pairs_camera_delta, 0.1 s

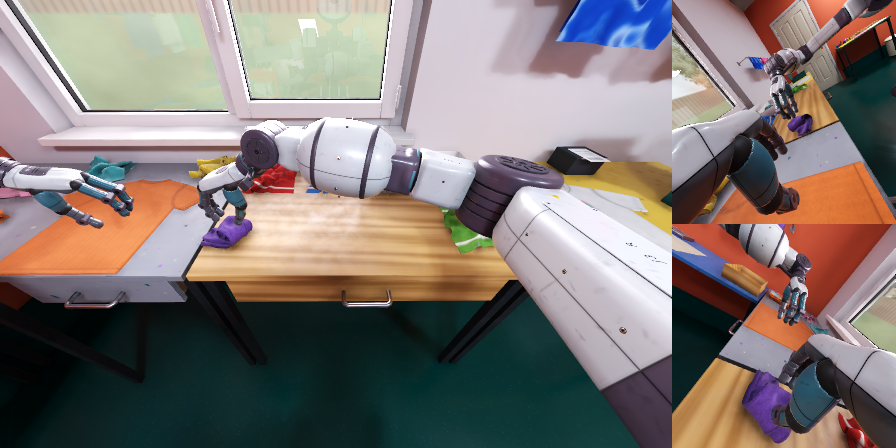R -293 -20 602, -16 72 68, -97 -25 3, 38, tips 21 29 153, 30 87 155, 6 87 155. L -585 -22 577, 33 64 70, -91 42 3, 60, tips 21 -18 153, 29 -98 155, 5 -98 155. Base. Head 0 42. Camera 1221, 0 -74 -67

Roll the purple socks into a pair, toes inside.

R: position x=+16 y=+8 z=-4 rotation rx=+0.0 ry=+6.3 rz=+5.0 grip=-1 thumb thumb_x=+0 thumb_y=+0 thumb_z=+0 index index_x=+0 index_y=+0 index_z=+0 | L: position x=+0 y=+0 z=+0 grip=+1 thumb thumb_x=+0 thumb_y=+0 thumb_z=+0 index index_x=+0 index_y=+0 index_z=+0 middle middle_x=+0 middle_y=+0 middle_z=+0 | base forward=+0 left=+0 turn_left=+0.0
